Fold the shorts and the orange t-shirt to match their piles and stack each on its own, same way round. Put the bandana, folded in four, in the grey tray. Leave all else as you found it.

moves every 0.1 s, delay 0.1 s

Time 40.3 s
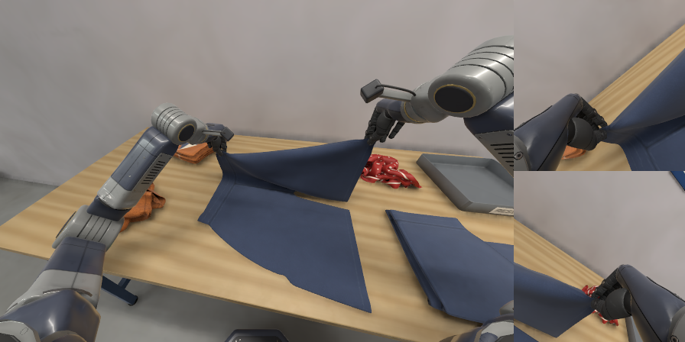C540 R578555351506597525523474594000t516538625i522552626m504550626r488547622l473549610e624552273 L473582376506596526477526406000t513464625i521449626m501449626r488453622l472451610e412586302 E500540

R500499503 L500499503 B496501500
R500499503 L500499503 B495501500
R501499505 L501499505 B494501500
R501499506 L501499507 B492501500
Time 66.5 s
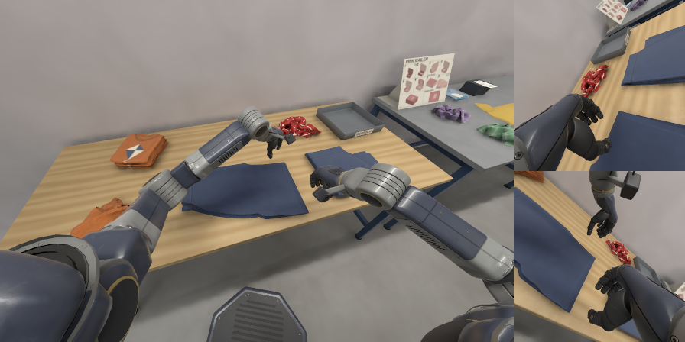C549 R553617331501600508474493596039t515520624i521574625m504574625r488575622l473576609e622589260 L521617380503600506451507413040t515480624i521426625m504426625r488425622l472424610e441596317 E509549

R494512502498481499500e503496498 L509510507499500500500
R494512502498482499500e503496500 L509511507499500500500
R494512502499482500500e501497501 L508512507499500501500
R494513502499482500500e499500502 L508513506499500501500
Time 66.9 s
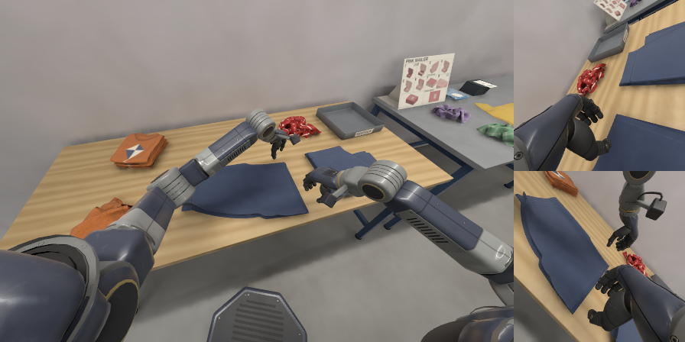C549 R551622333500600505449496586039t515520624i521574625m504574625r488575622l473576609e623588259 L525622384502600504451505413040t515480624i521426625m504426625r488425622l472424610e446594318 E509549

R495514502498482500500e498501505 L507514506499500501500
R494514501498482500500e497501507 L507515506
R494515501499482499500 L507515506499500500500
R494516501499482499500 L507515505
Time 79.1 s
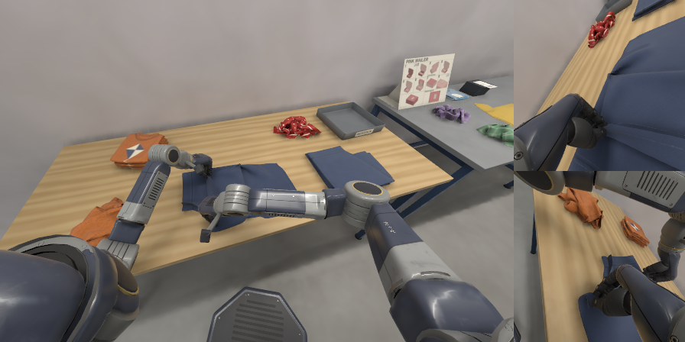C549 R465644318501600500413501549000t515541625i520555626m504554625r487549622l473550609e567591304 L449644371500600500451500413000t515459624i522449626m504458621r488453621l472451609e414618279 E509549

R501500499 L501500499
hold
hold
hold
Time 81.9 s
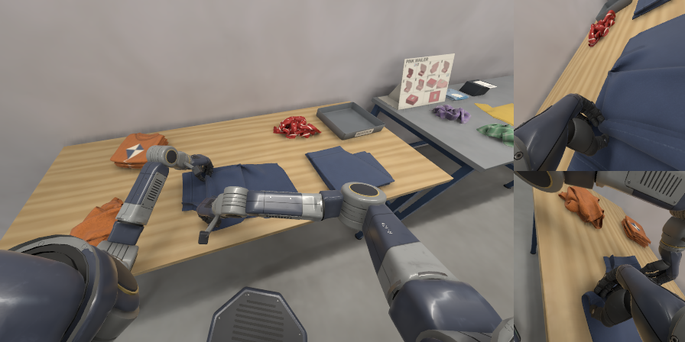C549 R464645318501600500413501549021t515529624i521565625m504565626r487565622l473567609e566592304 L448644370500600500451500413022t515472624i521435625m504435626r487435621l473433609e414618278 E509549

hold
hold
hold
R501491500 L502492499
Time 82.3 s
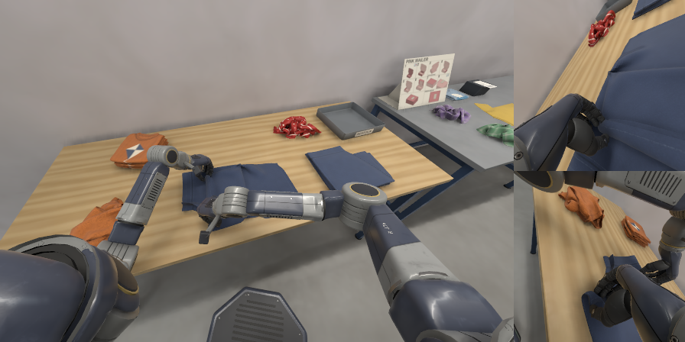C549 R464645318501600500413501549021t515529624i521565625m504565626r487565622l473567609e566592304 L448644370500600500451500413022t515472624i521435626m504435626r487435621l473433609e414618278 E509549

R502483501 L504485499
R506482503e505489504 L507483500
R510485505 L511486501
R515491507 L517492502
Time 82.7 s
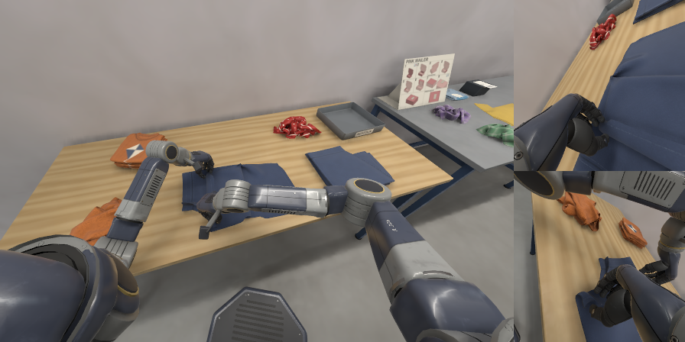C549 R466639319501600500413501550021t515529624i521565625m504565626r487565622l473567609e567589305 L450639371500600500451500413022t515472624i521435626m504435626r487435621l473433609e414616280 E509549

R520498508 L522498503
R526503510 L529502505
R529504510 L533504506
R526504509e523500493 L530504505
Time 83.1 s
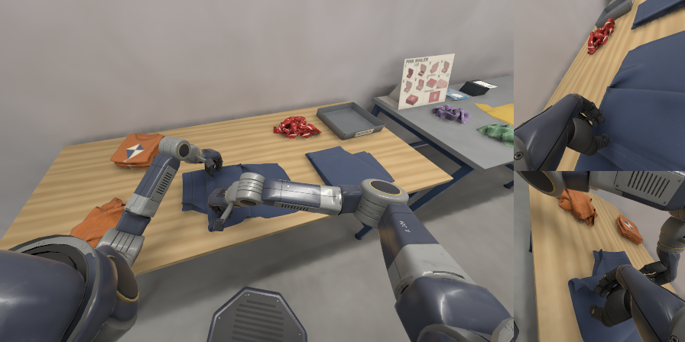C549 R475639324500600500413501550021t515529624i521565625m504565626r487565622l473567609e575588304 L461639373500600499451499413022t515472624i521435626m504435626r487435621l473433609e416615285 E509549

R521504507e517498495 L523504503
R511502503 L512502501
L504500499
R500500499
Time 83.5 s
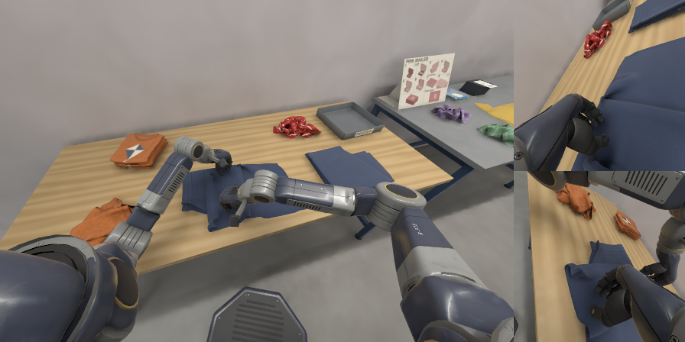C549 R482640326500600500413500549021t515529624i521565625m504565626r487565622l473567609e582588301 L468640374500600499451499413022t515472624i521435626m504435626r487435621l473433609e419615289 E509549

hold
R501500499 L500500499
R501504498 L500503499
R499509497 L499507499
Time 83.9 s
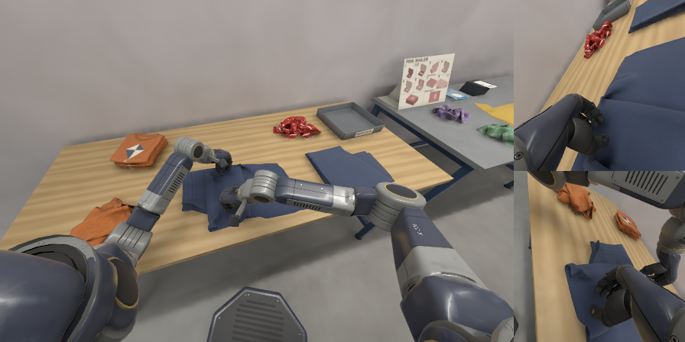C549 R482641326501600500413501549021t515529624i521565625m504565626r487565622l473567609e582588301 L469641374500600500451500413022t515472624i521435626m504435626r487435621l473433609e419615289 E509549

R497513496 L496510499
R494514495 L493511499e497502495
R492511494 L491509498
R491507493 L490506497
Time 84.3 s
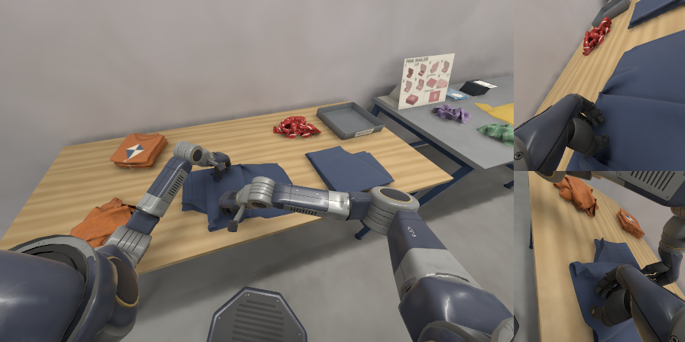C549 R480646325501600500413501550021t515529624i521565625m504565626r487565622l473567609e581591300 L466645374500600499451500413022t515472624i521435626m504435626r487435621l473433609e419616287 E509549

R489504493 L488503497
R486502493 L485501497
R484501493 L483500496
R483500493m500501500e485499504 L483500496
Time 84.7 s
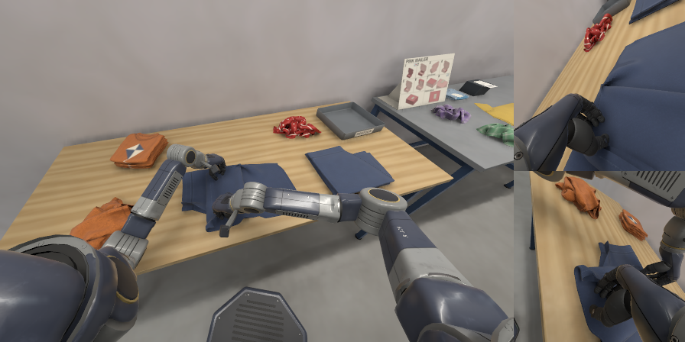C549 R474648323501600500413501550021t515529624i521565625m504564625r487565622l473567609e576593301 L460647373500600500451500413022t515472624i521435626m504435626r487435621l473433609e417617284 E509549

R484500493e485498504 L483500496
R484500493e485499503 L483500496
R484500493 L483500496
R484500493 L483500495
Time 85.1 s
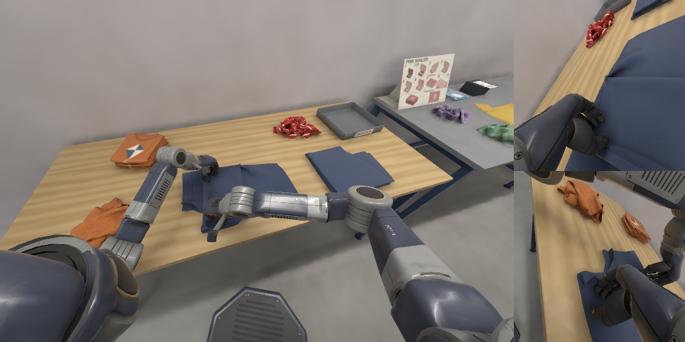C549 R467649320501600500413501549021t515529624i521565625m504565625r487565622l473567609e569593303 L453647372500600500451500413022t515472624i521435626m504435626r487435621l473433609e416618280 E509549

R484500493 L482500495i500501499m500501499
R483500493 L483499496
R483500494 L483499496
R484499493 L483499495
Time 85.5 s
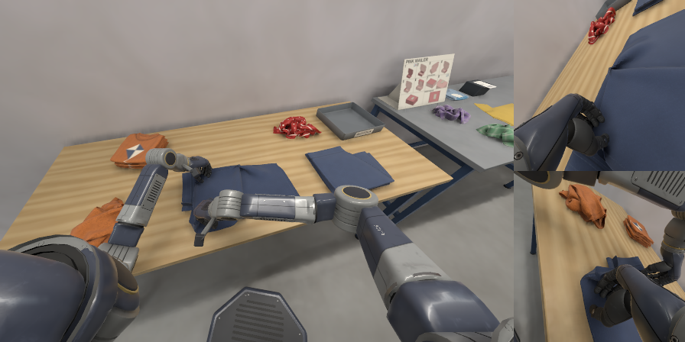C549 R460649317501600500413501549021t515529624i521565625m504565625r487565622l473567609e562594303 L445647371500600500451500413021t515471624i521436625m504436625r487435621l473433609e414619277 E509549

R485499493 L483500495
R485500494i501500500 L485500495
R485500495e485496502 L485499496
R486499495 L485499496e493497496
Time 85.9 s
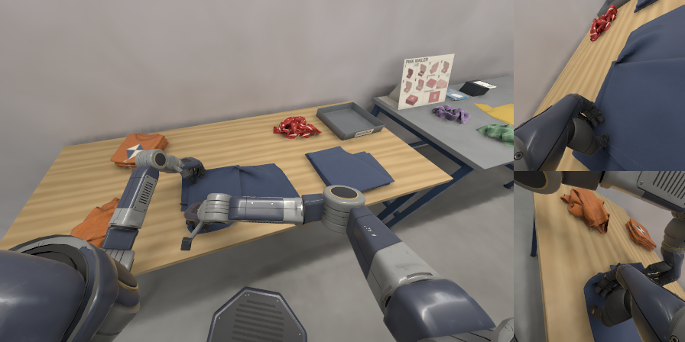C549 R453649315501600500413501550021t515529624i521564625m504565625r487565622l473567609e555594303 L438647369500600500451500413020t515471624i521436625m504436625r487435621l473433609e413619275 E509549

R486499495 L486500496i500499501m500499501
R487499495i500501500 L487499495
R489495495 L488495495
R490491496 L490491496i500501500m499500500
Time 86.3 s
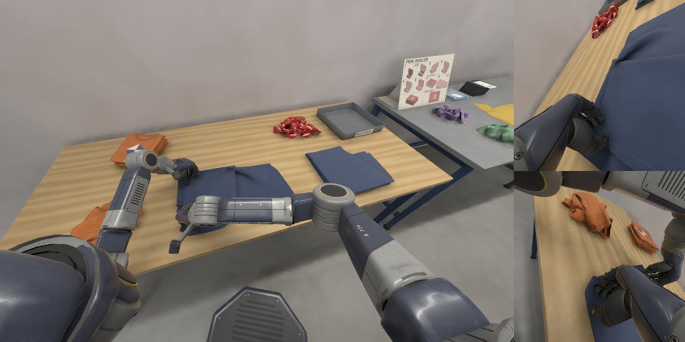C549 R447648313501600500413501549021t515529624i521564625m504565625r487565622l473567609e549592304 L432647367500600500451500413021t515471624i521435626m504435626r487435621l473433609e411618273 E509549

R492490497 L492489497
R495491497 L495490497
R498494498
L501497499m501500500
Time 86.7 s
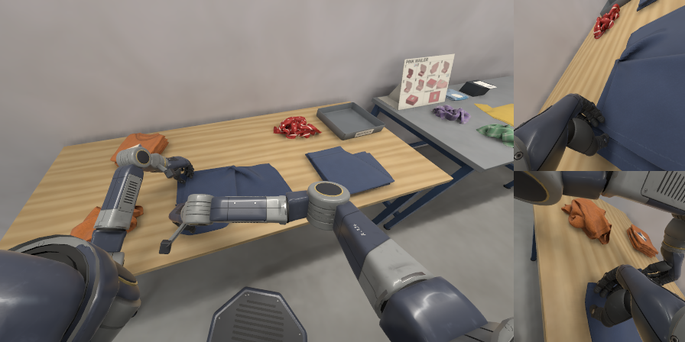C549 R444645312501600500413501549021t515529624i521565625m504565625r487565622l473567609e545591304 L428643366500600500451500413021t515471624i521436626m503435626r487435621l473433609e410617272 E509549

R501499499
hold
R502499500 L502499499
R507496502 L507497500
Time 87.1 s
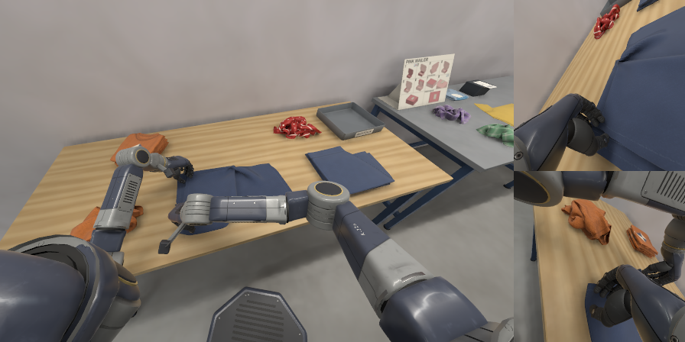C549 R444645312501600500413501549021t515529624i521565625m504565625r487565622l473567609e545590304 L428643366500600500451500413021t515471624i521436626m504435626r487435621l473433609e409617272 E509549

R512493504 L513495502
R519490508 L521493504
R525489510 L527492505500501500500
R527492511500500501500e527495504 L529494505
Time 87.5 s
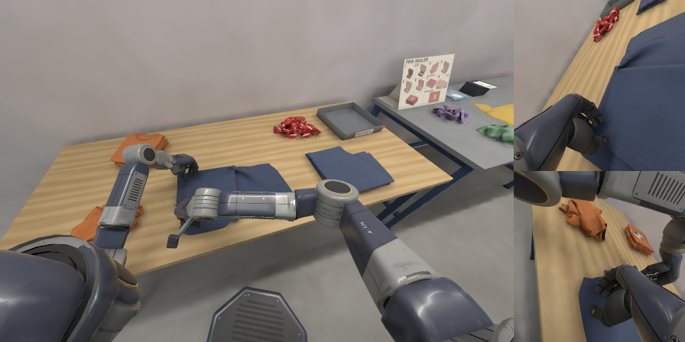C549 R450641316501600500413500550021t515529624i521565625m504565625r487565622l473567609e550590305 L435641368500600499451500413021t515471624i521436626m504435626r487435621l473433609e410616275 E509549

R527495512e526497502 L530496505
R528498513e526501499 L531498506
R528500513e525501498 L533499506
R528501513 L534501506
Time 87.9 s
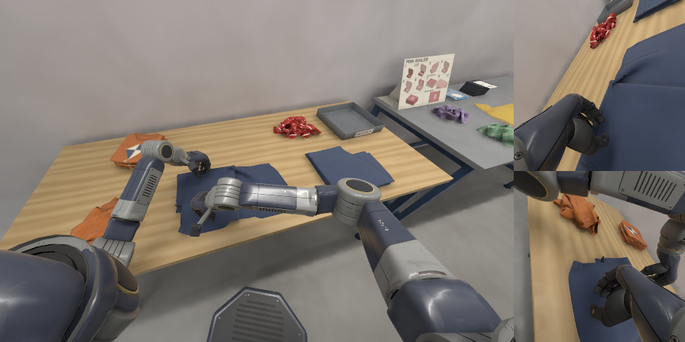C549 R461640321500600500413500549021t515529624i521565625m504565625r487565622l473567609e562589305 L448640371500600499450499413021t515471624i521436626m504435626r487435621l473433609e412616280 E509549

R528502513 L534501506
R527503512 L532502506e507497513
R525504510 L529503505501500500500
R521506508 L524506504
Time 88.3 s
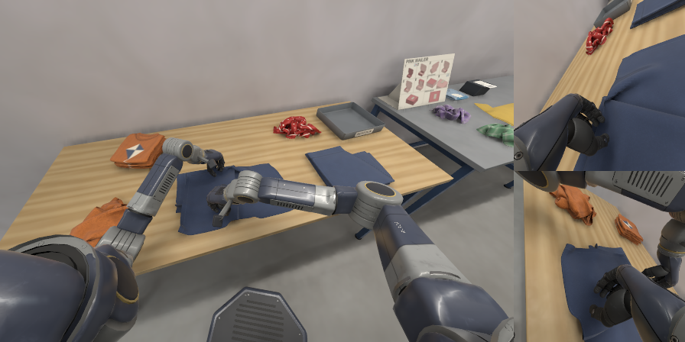C549 R473641327500600500413500549021t515529624i521565625m504565625r487565622l473567609e573590303 L462641374500600499450499413021t515471624i521436626m504435626r487435621l473433609e416615286 E509549

R518509505 L520509503
R513513503 L514512502
R508514501 L508514501
R504509500 L504509500
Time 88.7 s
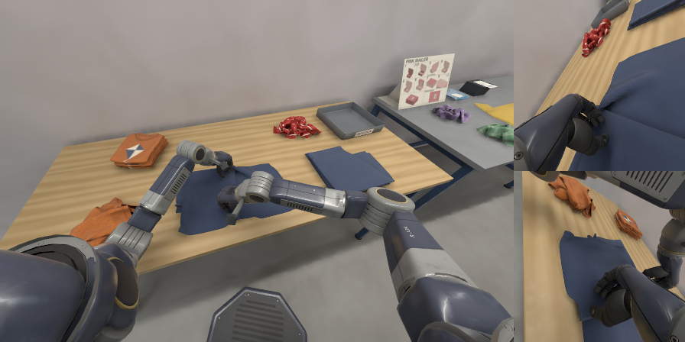C549 R479646330500600500413500549021t515529624i521565625m504565625r487565622l473567609e579592301 L469646376500600500450500413021t515471624i521436626m504435626r487435621l473433609e419616288 E509549

hold
R501502499
Li500499500m499501500
hold
R503501500 L502500499
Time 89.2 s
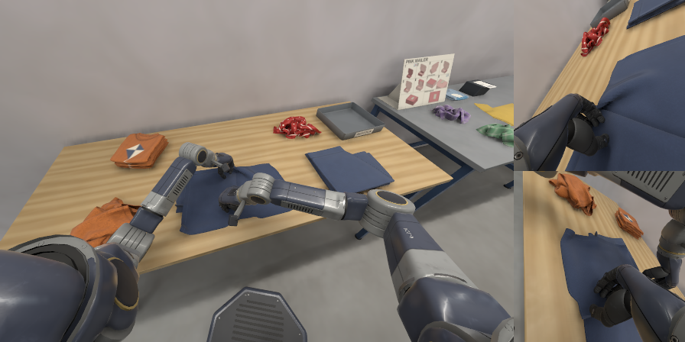C549 R480647330500600500413500549021t515529624i521565625m504565625r487565622l473567609e580594300 L470647376500600500450500413021t515471624i521436626m504435626r487435621l473433609e420616288 E509549

R505501501 L504500500
R508502502e506497499 L506499500m500500499
R510501502 L507499501
R512500502 L508500501i501499500m501499500
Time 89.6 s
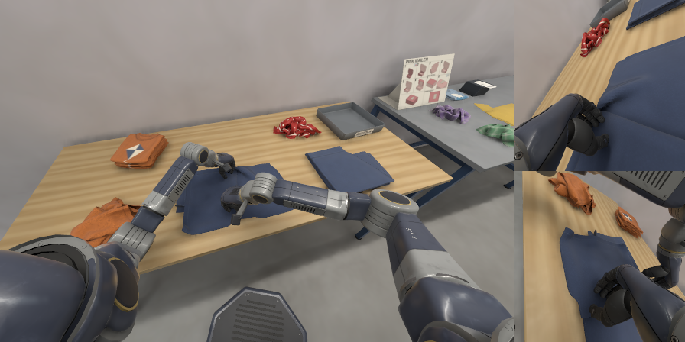C549 R482647331500600500413500549021t515529624i521565625m504565625r487565622l473567609e581593300 L471647376500600500450500413021t515471624i521436625m503436625r487435621l473433609e421616289 E509549

R512501501 L508500501
R512500501i499499500 L509499501t501499500
R512500502 L509499500
R511500502 L508500500
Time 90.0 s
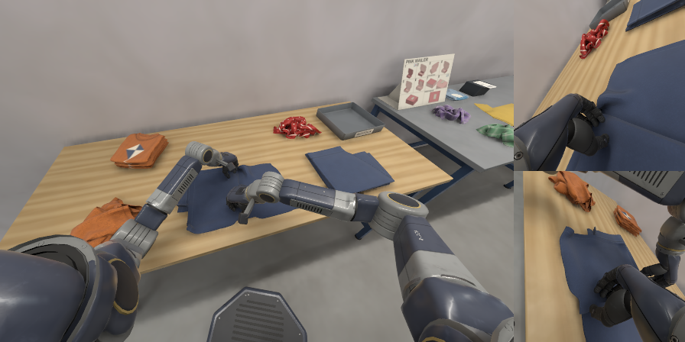C549 R487648332500600500413500549021t515529624i521565625m504565625r487566622l473567609e585593298 L475647377500600500450500413021t515471624i522436625m504436625r487435621l473433609e422616291 E509549

R511500502 L507500501i500498500
R509500501 L507499501
R507500500r500499499 L505499500m500499501
hold
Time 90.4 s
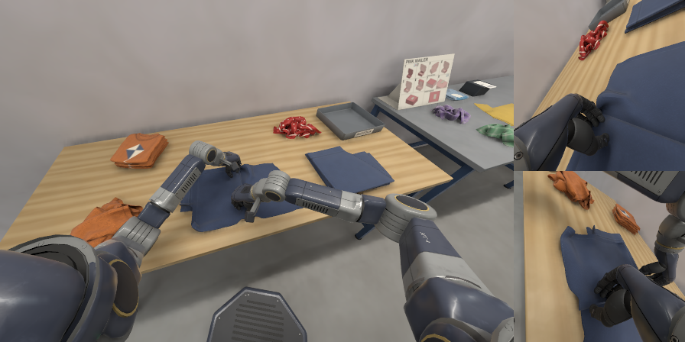C549 R491648333500600500413500549021t515529624i521564625m504565625r487566622l473567609e588593297 L477647378500600500450500413020t515471624i521435625m504435625r487435621l473433609e423615292 E509549

L501500499i499499500
L501500499
Rr500500501 Li500499501m499499500
R501498500i501500500 L501499499t500501500i500499501
R502493500 L502493500
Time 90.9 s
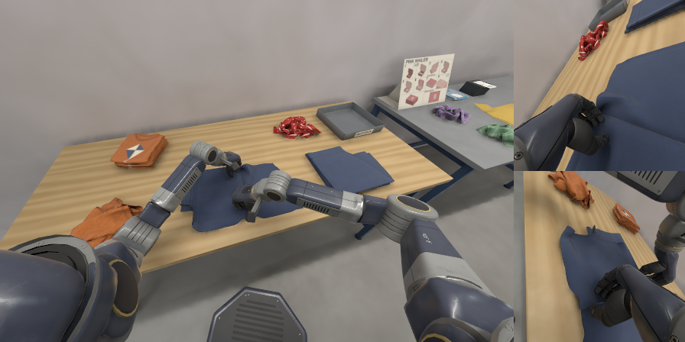C549 R491648333500600500413500549021t515529624i521565625m504565625r487565622l473567609e589593296 L478647378500600500450500413021t515471624i521435625m504435626r487435621l473433609e423615292 E509549

R503486500 L504486500
R506481501 L507481501m501500500
R509479501e508487503 L510479501e499489514
R513480500 L513480502i500501500m500501500
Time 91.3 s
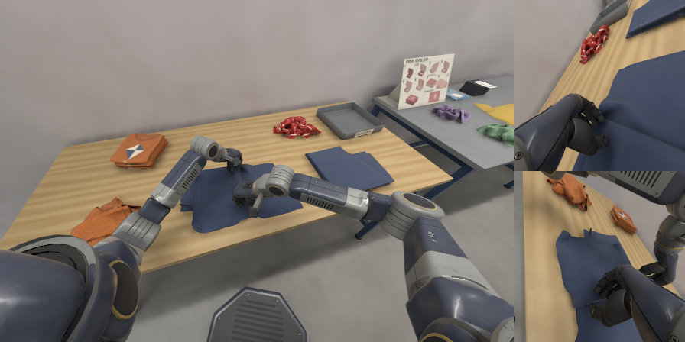C549 R493641333500600500413500549021t515529624i522564625m504565625r487565622l473567609e590591296 L480641378500600500450500413022t515472624i521434626m504434626r487435621l473433609e423614294 E509549

R517483501 L515483502
R521485501 L518485503
R524487500 L521486503
R528488500 L524488503
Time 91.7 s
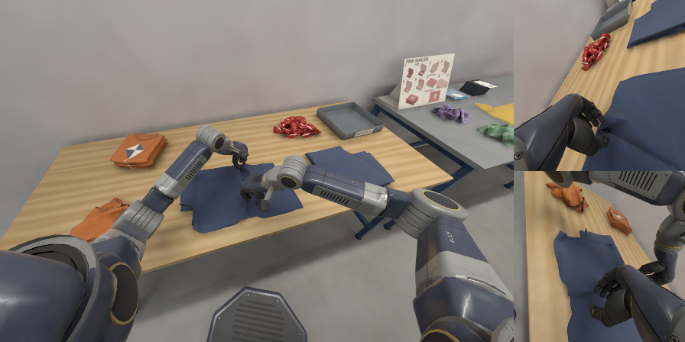C549 R501634334500600500413500549021t515529624i522564625m504565625r487565622l473567609e596586295 L487634380500600500450500413021t515472624i521435626m504435626r487435621l473433609e425609301 E509549

R532490500e522494485 L525489504
R536492500e524494482 L528491504
R537494500e523496480 L530494504
R532496500 L526496504
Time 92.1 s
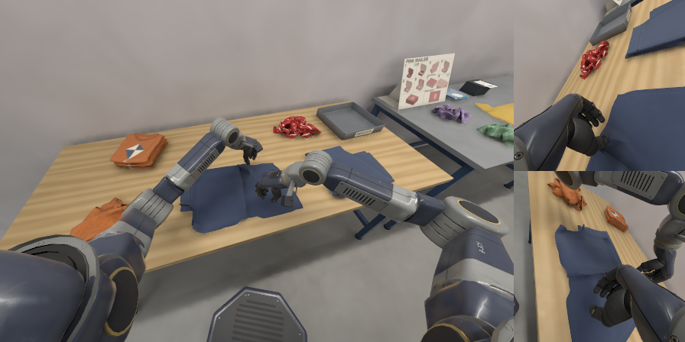C549 R515630334500600500413500549021t515529624i522564625m504565625r487565622l473567609e606584288 L498630382500600500450500413021t515472624i521435626m504435626r487435621l473433609e431605307 E509549

R524498500 L519498503
R513500499 L509499501
hold
L499499499
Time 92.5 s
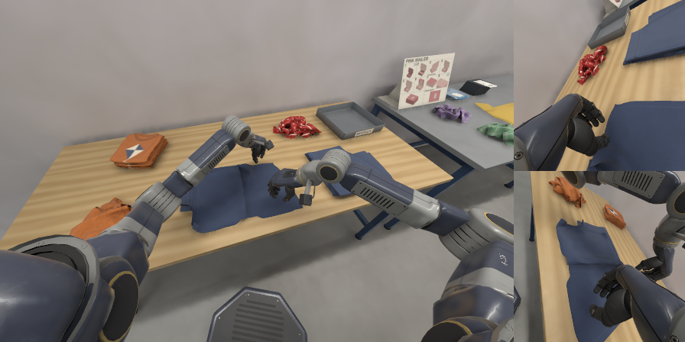C549 R524629335499600500413499549021t515529624i522564625m504565625r487565622l473567609e612584281 L505629384500600500450500413021t515472624i521435626m504435626r487435621l473433609e436602311 E509549

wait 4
L499500499
hold
hold
hold
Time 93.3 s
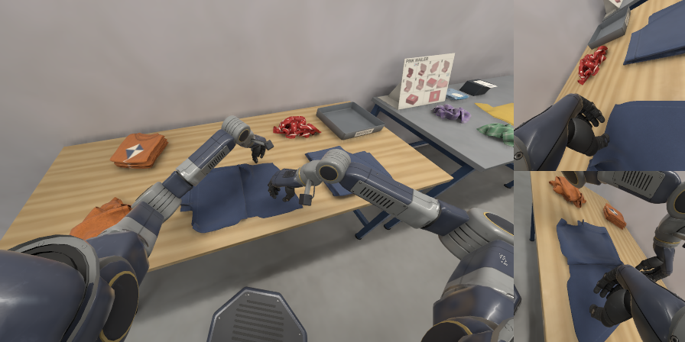C549 R524630335500600500413500549021t515529624i522564625m504565625r487565622l473567609e612584281 L505629384500600500450500413021t515472624i521435626m504435626r487435621l473433609e436602311 E509549

R507500501t500499500i499501500m500501500r500501500l500501500 L505500502i500499500m500499500r500499500l500499500
R514502503 L511502506
R522505505i500501500 L516505510
R526508506 L519508512
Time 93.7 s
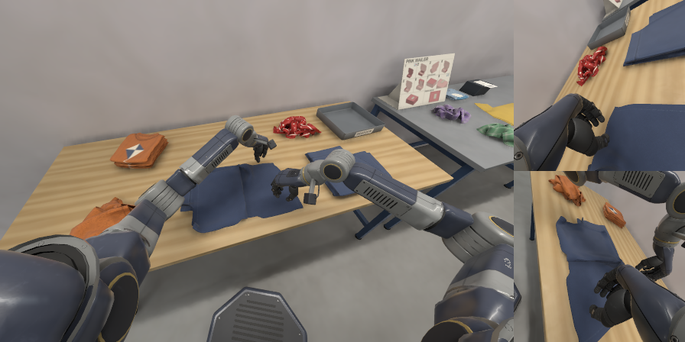C549 R528630336500600500413500549023t515528624i521565625m504566625r487566622l473568609e614585280 L508630386500600500450500413022t515472624i521435626m504434626r487434621l473432609e438602312 E509549

R526511506e507502488 L519511512
R522513505500499499500e505503490 L517513510
R519515505e503506491 L514514508
R515517503 L512516506
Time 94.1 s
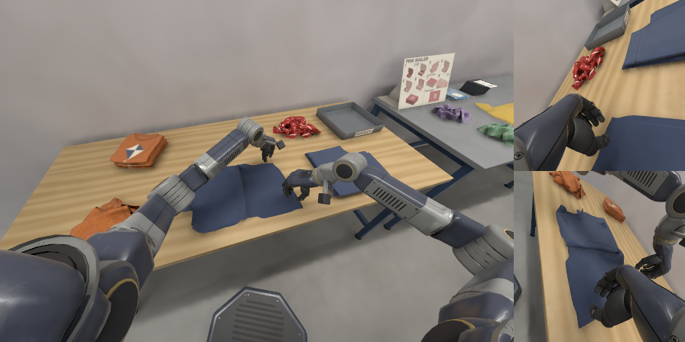C549 R538636339500600500413500549023t515528624i521566625m504566625r487566622l473568609e616587274 L516636391500600499450499413022t515472624i521434626m504434626r487434621l472432609e445599315 E509549

R512519502 L510519504
R509520502 L508520502
R506517501 L505517501
R503514500 L503513500
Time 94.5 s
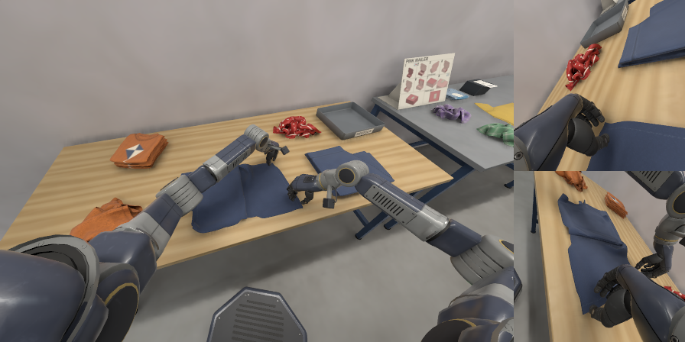C549 R543644340500600500413500549023t515528624i521566625m504566625r487566622l473568609e616591270 L520644393500600500450500413022t515472624i521434626m504434626r487434621l472432609e451600315 E509549

R501508499 L500508499
hold
hold
hold
hold
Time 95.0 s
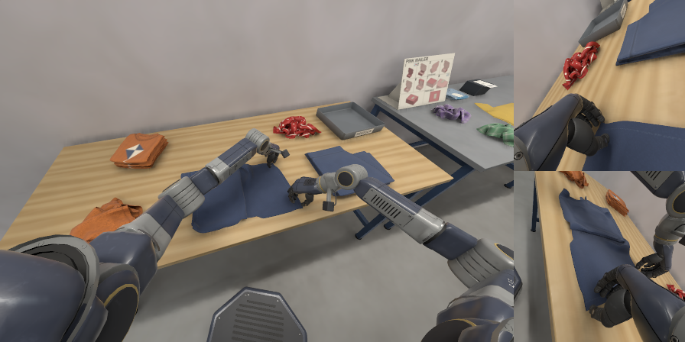C549 R544647340500600500413501549023t515528624i521566625m504566625r487566622l473568609e616593269 L521647393500600500450500413022t515472624i521434626m504434626r487434621l472432609e452601315 E509549

hold
R498499500
hold
hold
R499499499
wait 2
R499500499
R499501499 L499501499
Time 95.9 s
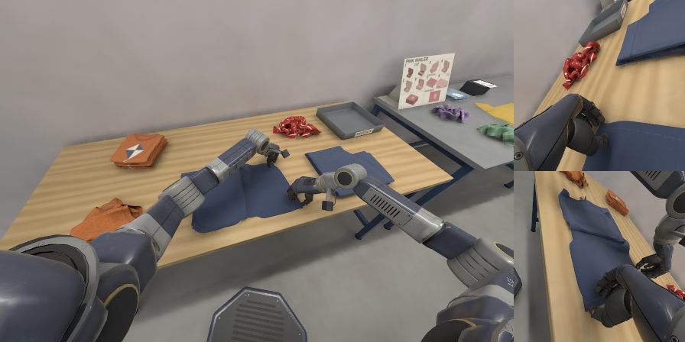C549 R544647340500600500413500549023t515528624i521566625m504566625r487566622l473568609e616593270 L521647393500600500450500413022t515472624i521434626m504434626r487434621l472432609e452601315 E509549

R499502499 L499502499
R499503499 L500503499
L500502499
L500501499
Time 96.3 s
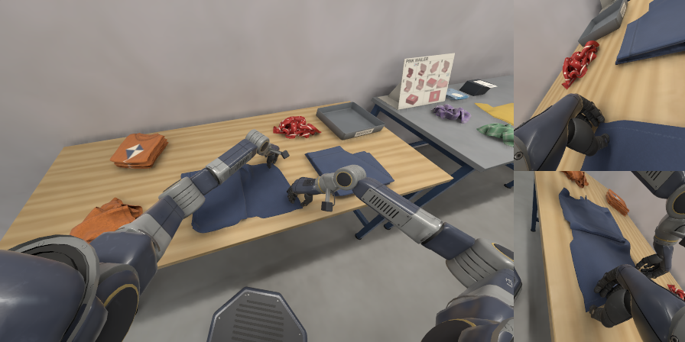C549 R544648340500600500413501549023t515528624i521566625m504566625r487566622l473568609e616593270 L521649393500600500450500413022t515472624i521434626m504434626r487434621l472432609e452601315 E509549

R500500499 L499501499t500501500
R500501499
L499502499
hold
R499501500
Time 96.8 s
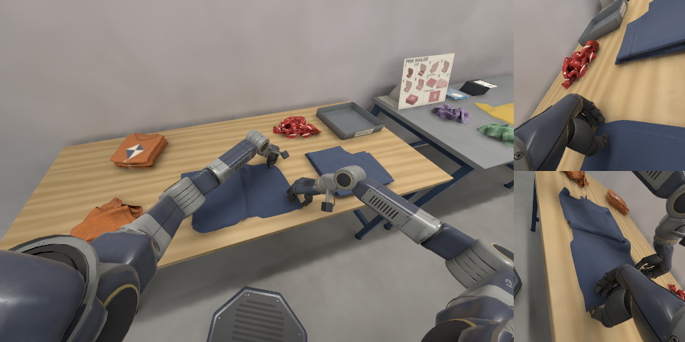C549 R544649341500600500413500549023t515528624i521566625m504566625r487566622l473568609e615594270 L521649393500600500450500413023t515472624i521434626m504434625r487434621l472432609e452601315 E509549

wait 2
R500500499
L499502499
Rt500505500i500496500m500496500r500494500l500496500 L499502498t500496501i500506500m500505500r500505500l500505500
R498501500 Lt500496500
Rt500505500i500495500m500495500r500494500l500496500 L498503497t500495500i500507500m500506500r500505500l500505500
R498501501t500504500i500495500m500495500r500494500l500496500 L498503497t500493500i500507500m500506500r500505500l500504500
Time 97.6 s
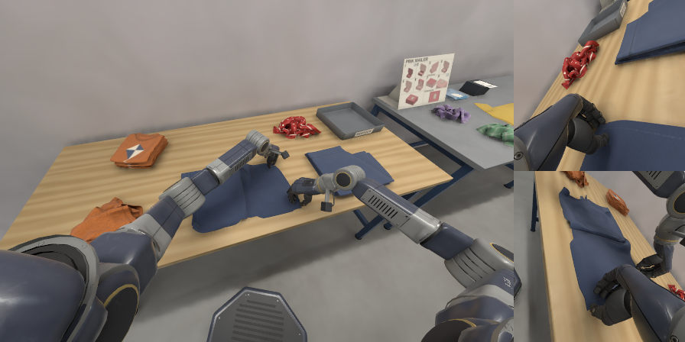C549 R543649341500600500413500549016t515532624i521562625m504562625r487561622l472565609e615594270 L521649393500600500450500413016t515470625i521440626m504439626r487438621l472436609e452601315 E509549

R497502501t500504500i500495500m500495500r500494500l500496500 L498503497i500507500m500506500r500505500l500504500
Rt500504500i500494500m500495500r500494499l500496500 L498504498t501494499i500507499m500506499r500505500l500504500
R498502500t500505500i500494500m500495500r500494499l500496500 L498504498t501492499i500508498m500506499r500505500l500505500
R498502500t500505500i500494500m500495500r500494500l500496500 L498504497t500497499m500506499r500505500l500505500
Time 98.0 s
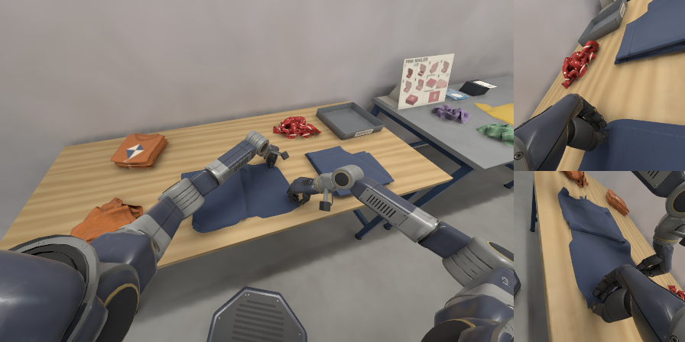C549 R543649342500600500413500549007t515536625i521557626m504557625r487553622l472560609e615594271 L520649393500600500450500413004t515466625i521448626m504446625r487445622l472441609e452602315 E509549

R498502500t500505500i500493499m500495500r500495500l500496500 L497503497i500505499m500505500r500505500l500505500
R499503500t500506500i500493499m500494500l500496500 L497503497m501505500r500505500l500505500
R499503500t500507499i500493498m500494499l500495500 Lt501489497m501502499r500505500l500506500
Rt500505498i499497499m500498499r500499500l500494500 L498504498t503473490i499512495m501505497
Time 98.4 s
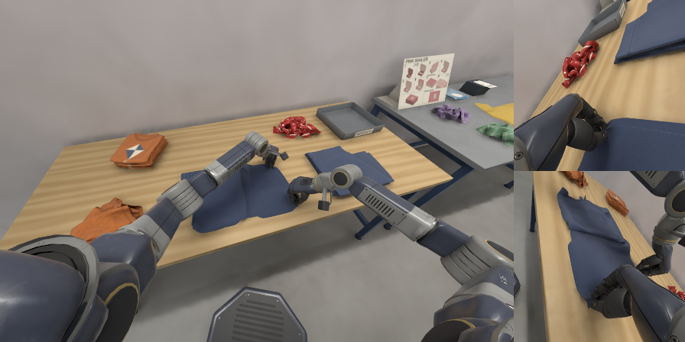C549 R542649342500600500413500549000t515538626i522552626m504552626r487548621l472554609e614594272 L520649392500600500450500413000t515465625i521451625m504451626r487451622l472448609e451602314 E509549

Rt502522492i498489496m501494497 Lt505460480i498519490m501509494l501502500
R500503499t504536483i498481492m501490495 Lt506458476i496522488m501511493
Rt506545474i498476488m501487493 Lm500511494
Li497524488
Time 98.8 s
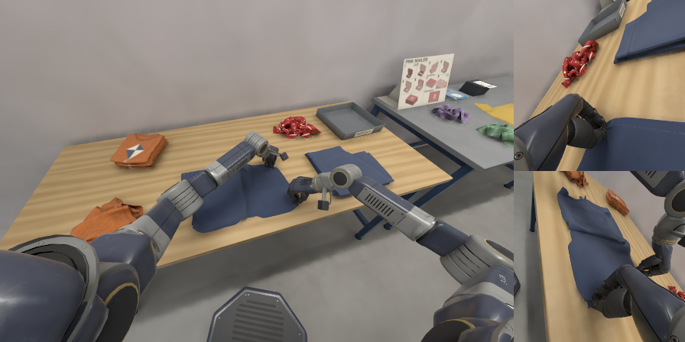C549 R542649342500600500413500549000t514539625i520550625m503552626r487547622l472549609e614594272 L520649392500600500450500413000t515459624i522449626m503452624r487453622l473451609e451603314 E509549

Ri499477488 Lt506463478
Rt507543475
hold
hold
R499500499 L498501498
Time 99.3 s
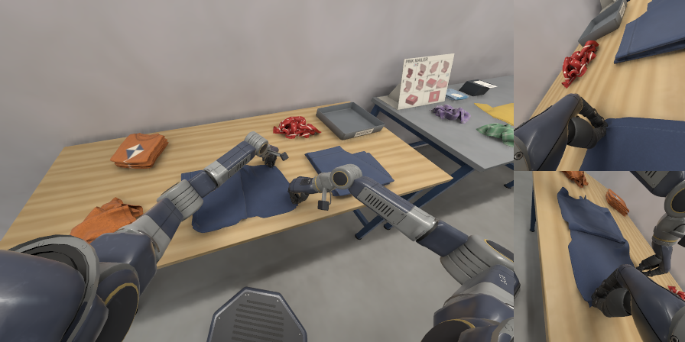C549 R542649342500600500413500549000t514541625i521550625m502550625r487547622l472549609e614594272 L520649392500600500450500413000t514458623i522449626m508451625r487453622l473451609e451603314 E509549

R498496499 L497497498
R496491498 L496492498
R495487498t508531480 L495486498
R493485497m503491495 L494484497
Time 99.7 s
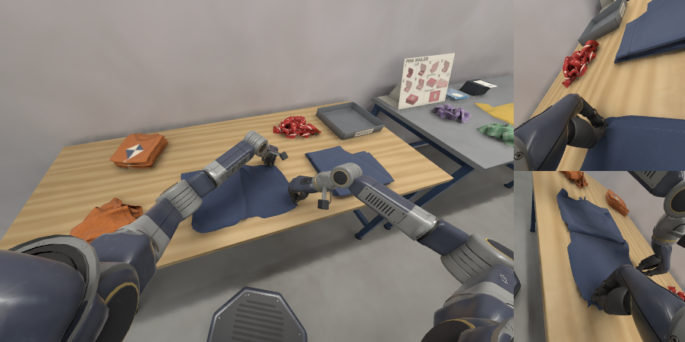C549 R541647341500600500413501549000t513552621i521547625m502548624r487547622l472549609e614593272 L519648391500600500450500413000t514457623i522449626m508450625r487453622l473451609e450603313 E509549

R492485496 L493485497
R491486496 L492486498
R490487496 L492487498
R489488496t502492503i500502500m502502501r500504500l500504500 L492488498
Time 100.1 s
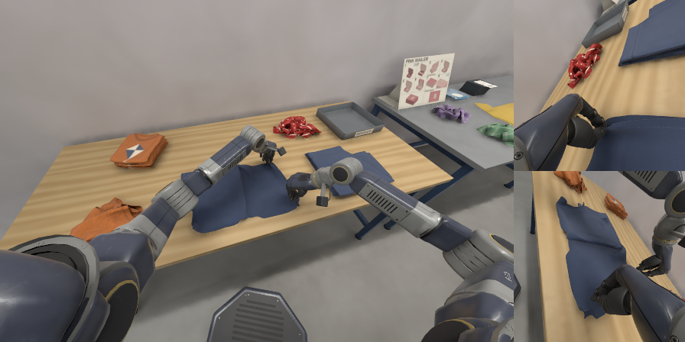C549 R538641341500600500413500549000t513553621i521547625m502548624r487547622l472549609e615591274 L516641391500600500450500413000t514458623i522449626m508450625r487453622l473451609e447602314 E509549

R487488495e499492508 L492488498
R488490495t503500500i499497499m502500500 L492490497
R491493495t503512494i499491497m501496498 L493493498
R494496497t501506496i500493498m500498499 L496496499
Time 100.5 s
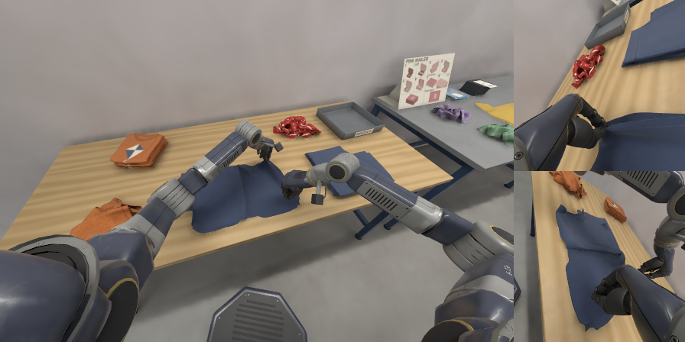C549 R533636339501600500413501549000t514551622i522550625m504549625r487550621l472553609e614588276 L513636390500600500450500413000t514458623i522449626m508450625r487453622l473451609e445601314 E509549

Rt500497499i500499499m499500500
Rt499491502i500502501m499502501
Rt499494501m500502501
Rt499496500i501502501m500502501
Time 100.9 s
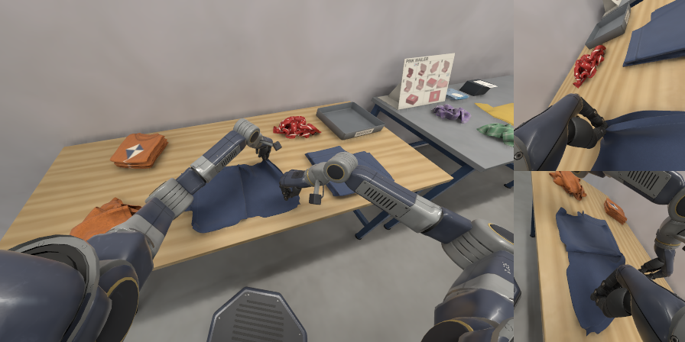C549 R532635338501600500413501549000t513549621i523548625m503548625r487551622l472553609e614588277 L512636390500600500450500413000t514457623i522451625m508450626r487453622l473451609e444601314 E509549

hold
Rt498496500
Ri501502501
Rt498496501m499503502
